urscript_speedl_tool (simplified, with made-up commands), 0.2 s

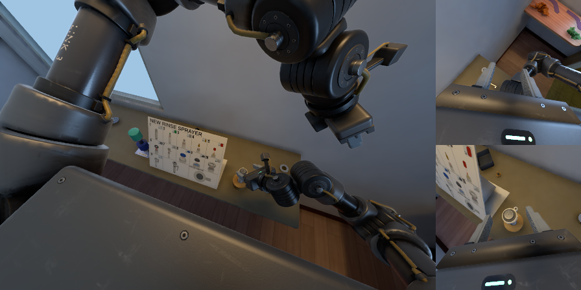R 125 567 274, -30 71 64, 90 0 43, 72. L 281 243 212, 71 71 7, 10 0 -100, 54. Camera 1605, 0 81 58, 100 0 0

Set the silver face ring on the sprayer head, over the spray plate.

right: speedl(in_tool([-0.004, 0.167, -0.057, -0.24, -0.01, 0.28]), a=5)
right: rq_move(87)
left: speedl(in_tool([0.000, 0.000, 0.000, 0.00, 0.00, 0.00]), a=5)
left: rq_move(129)
